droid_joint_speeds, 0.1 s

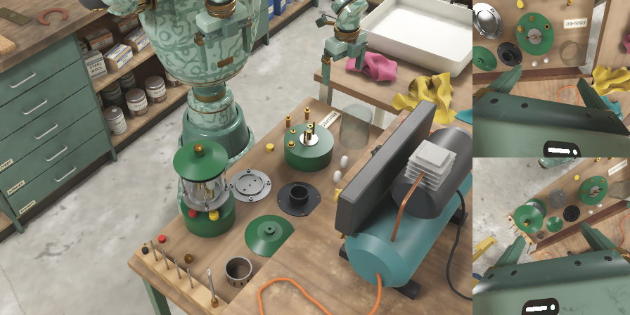R joints 132 32 -106 88 -99 118 -167, 470 -172 505, 0 0 -100, 0 100 0, 110. L joints 103 34 -98 90 130 -105 88, 512 175 323, 0 0 -100, 0 100 0, 110. Torso joints 388. Base. Camera 1369 -661 1209, -61 33 -72, 54 84 -6

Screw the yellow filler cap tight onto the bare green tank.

[0.01, 0.04, 0.00, 0.04, 0.00, 0.00, 0.00, 0.00, 0.02, -0.02, -0.01, 0.02, 0.01, 0.00, 0.04, 0.00, 0.000, 0.104, -0.162, 0.42]
